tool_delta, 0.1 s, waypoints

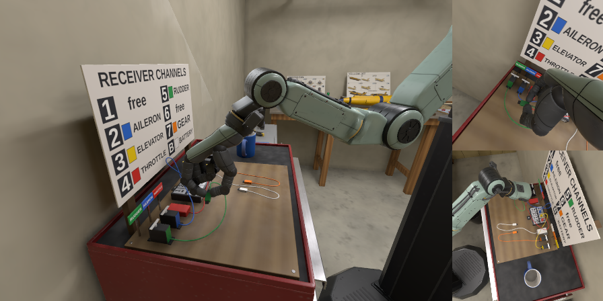R -43 274 392, 2 98 -20, -97 6 22, 0, tips 23 43 128, 25 69 131, 8 54 77, -14 51 68. Camera 345, -1 38 92, 100 2 0

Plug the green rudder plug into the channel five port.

R493506494493493469500t501504498i501495498m500500500r500500500
